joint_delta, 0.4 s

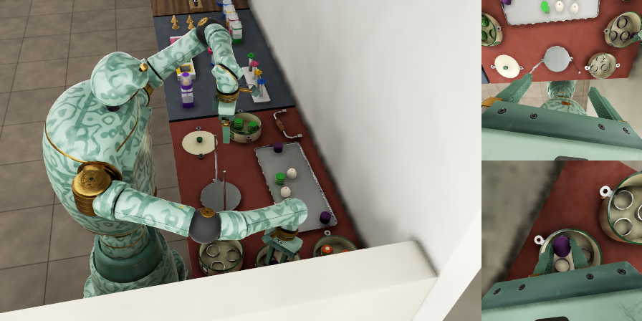R joints 93 16 -108 52 -125 111 -58, 577 -228 879, -19 -29 -94, -85 53 1, 31. L joints 129 28 -94 106 -98 114 -140, 404 86 1166, 0 0 -100, 0 -100 0, 110. Torso joints 316. Base. Camera 504 -1017 2134, -4 70 -71, 100 7 2

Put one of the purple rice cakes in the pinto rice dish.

R492488503475499484490499 B500500500
